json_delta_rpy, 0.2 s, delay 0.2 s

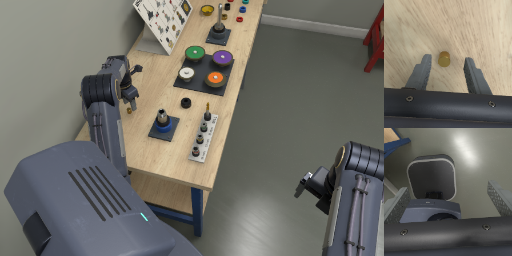R 401 -194 327, 0 0 -100, 0 -100 0, 110. L 397 617 50, 0 0 -100, 0 -100 0, 46. Base. Camera 15 -172 1030, 40 42 -81, 71 -71 -3

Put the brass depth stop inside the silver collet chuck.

{"right": {"position": {"x": 0.3, "y": 0.0, "z": -0.1}}, "left": {"position": {"x": -0.5, "y": 0.1, "z": -8.7}}}
